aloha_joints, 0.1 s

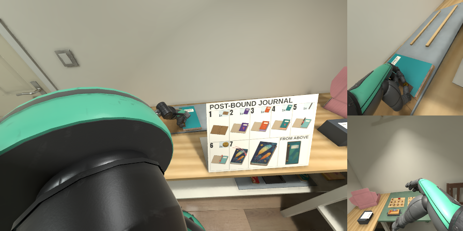R joints 84 118 -32 118 101 -59 72, 379 -427 569, 67 43 -60, 67 -70 24, 96, tips 15 -12 123, 21 106 124, 4 106 125, -13 107 122, -28 104 102. L joints -36 42 33 120 34 -54 38, 368 482 28, 12 -8 -99, -85 -52 -6, 3, tips 18 -34 106, 18 -59 108, 7 -44 63, -10 -41 57, -22 -41 51. Torso joints 270. Base. Head 58 38. Camera 87 73 532, 36 67 -65, 84 -53 -8
[-0.627, 0.729, 0.579, 2.100, 0.599, -0.943, 0.664, 0.03, 0.018, -0.034, 0.106, 0.018, -0.059, 0.108, 0.007, -0.044, 0.063, -0.010, -0.041, 0.057, -0.022, -0.041, 0.051, 1.465, 2.055, -0.559, 2.067, 1.769, -1.037, 1.262, 1.00, 0.015, -0.012, 0.123, 0.021, 0.106, 0.124, 0.004, 0.106, 0.125, -0.013, 0.107, 0.122, -0.028, 0.104, 0.102, 0.270, 0.000, 0.000, 0.000, 1.011, 0.663]

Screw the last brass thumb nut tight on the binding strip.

[-0.789, 0.901, 0.671, 1.965, 1.142, -0.721, 0.106, 0.00, 0.017, -0.039, 0.103, 0.019, -0.053, 0.105, 0.007, -0.045, 0.063, -0.010, -0.043, 0.056, -0.021, -0.041, 0.052, 1.465, 2.055, -0.559, 2.067, 1.768, -1.037, 1.262, 1.00, 0.015, -0.012, 0.123, 0.021, 0.106, 0.124, 0.004, 0.106, 0.125, -0.013, 0.107, 0.122, -0.028, 0.104, 0.102, 0.270, 0.000, 0.000, 0.000, 1.009, 0.662]
